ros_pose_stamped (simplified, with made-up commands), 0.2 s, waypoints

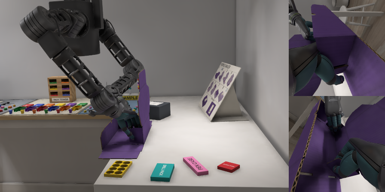R 329 -400 31, 33 4 -94, 37 92 16, 0, tips 12 34 122, 21 47 124, 4 46 123, -12 46 120. L 328 -198 28, 81 10 -58, -9 99 5, 40, tips 14 -17 124, 21 -72 125, 4 -73 125, -13 -72 122. Base. Camera 565 -1689 422, -14 98 -17, 99 13 -5
right_pose: {position: {x: 0.3287, y: -0.4000, z: 0.0308}, orientation: {x: 0.198, y: 0.965, z: 0.052, w: 0.161}}
right_gripper: {position: 0.0000}
right_thumb: {thumb_x: 0.0119, thumb_y: 0.0344, thumb_z: 0.1221}
right_index: {index_x: 0.0207, index_y: 0.0465, index_z: 0.1244}
right_middle: {middle_x: 0.0045, middle_y: 0.0461, middle_z: 0.1233}
right_ring: {ring_x: -0.0120, ring_y: 0.0460, ring_z: 0.1202}
left_pose: {position: {x: 0.3282, y: -0.1977, z: 0.0283}, orientation: {x: -0.028, y: 0.889, z: 0.043, w: 0.454}}
left_gripper: {position: 0.0405}
left_thumb: {thumb_x: 0.0145, thumb_y: -0.0170, thumb_z: 0.1238}
left_index: {index_x: 0.0208, index_y: -0.0718, index_z: 0.1252}
left_middle: {middle_x: 0.0040, middle_y: -0.0731, middle_z: 0.1248}
left_ring: {ring_x: -0.0125, ring_y: -0.0721, ring_z: 0.1220}
base: {forward: 0.0000, left: 0.0000, turn_left: 0.000}

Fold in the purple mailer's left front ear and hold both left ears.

right_pose: {position: {x: 0.3314, y: -0.3993, z: 0.0317}, orientation: {x: 0.198, y: 0.966, z: 0.052, w: 0.159}}
right_thumb: {thumb_x: 0.0186, thumb_y: 0.0621, thumb_z: 0.1104}
right_index: {index_x: 0.0178, index_y: 0.0277, index_z: 0.1143}
right_middle: {middle_x: 0.0050, middle_y: 0.0393, middle_z: 0.1194}
right_ring: {ring_x: -0.0115, ring_y: 0.0440, ring_z: 0.1192}
left_pose: {position: {x: 0.3301, y: -0.1965, z: 0.0275}, orientation: {x: -0.032, y: 0.889, z: 0.045, w: 0.454}}
left_gripper: {position: 0.0370}
left_thumb: {thumb_x: 0.0146, thumb_y: -0.0167, thumb_z: 0.1246}
left_index: {index_x: 0.0208, index_y: -0.0668, index_z: 0.1252}
left_middle: {middle_x: 0.0040, middle_y: -0.0691, middle_z: 0.1248}
left_ring: {ring_x: -0.0126, ring_y: -0.0661, ring_z: 0.1220}
base: {forward: -0.0001, left: 0.0000, turn_left: 0.000}
